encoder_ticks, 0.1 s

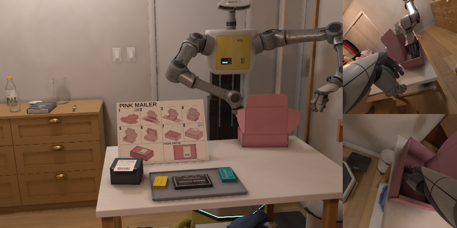R joints 63 38 -94 105 55 -46 20, 537 -35 14, -8 -25 -97, 32 91 -26, 42, tips 30 105 101, 29 155 105, 5 170 103, -19 156 105. L joints 78 80 -120 92 0 36 65, 584 354 172, 5 -16 -99, -34 93 -17, 26, tips 15 -29 134, 26 -72 135, 6 -72 135, -11 -44 71. Torso joints 805. Base. Camera 2360 -526 633, -97 6 -25, 6 100 -2
2769,2475,977,3237,2670,1528,2281,42,30,105,101,29,155,105,5,170,103,-19,156,105,2937,2958,686,3091,2050,2456,2786,26,15,-29,134,26,-72,135,6,-72,135,-11,-44,71,805,0,0,2048

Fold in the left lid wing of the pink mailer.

2787,2452,961,3215,2709,1496,2274,27,30,105,101,29,155,105,5,158,118,-19,156,105,2937,2956,686,3089,2051,2458,2787,27,15,-31,134,26,-76,136,6,-73,136,-11,-44,71,804,0,0,2048
